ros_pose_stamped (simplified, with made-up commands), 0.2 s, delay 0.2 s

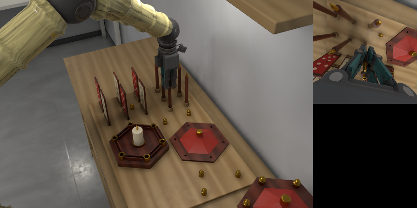R 912 -93 156, 0 -1 -100, -24 -97 0, 8. Base. Camera 274 -974 974, 41 64 -65, 81 -58 -5
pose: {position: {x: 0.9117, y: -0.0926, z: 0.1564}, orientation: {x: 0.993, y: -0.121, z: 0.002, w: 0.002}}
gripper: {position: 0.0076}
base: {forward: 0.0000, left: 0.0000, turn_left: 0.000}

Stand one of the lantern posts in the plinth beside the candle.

pose: {position: {x: 0.8656, y: -0.0966, z: 0.2184}, orientation: {x: 0.993, y: -0.121, z: 0.002, w: 0.003}}
gripper: {position: 0.0001}
